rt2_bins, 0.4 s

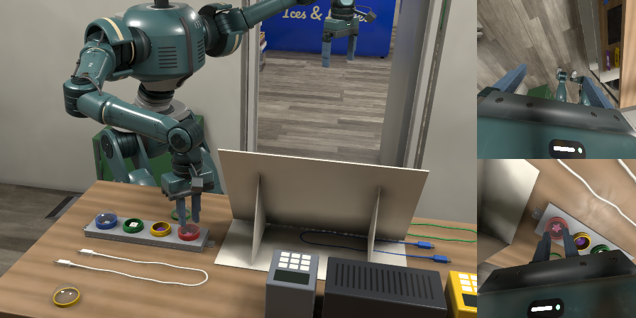R 571 -343 846, 0 -1 -100, -19 -98 1, 24. L 497 291 1096, 0 0 -100, 0 -100 0, 110. Base. Camera 1387 -963 1492, -65 62 -43, 69 73 1

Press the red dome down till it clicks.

0 127 129 140 129 127 127 200 128 128 128 128 128 128 0 128 128 128
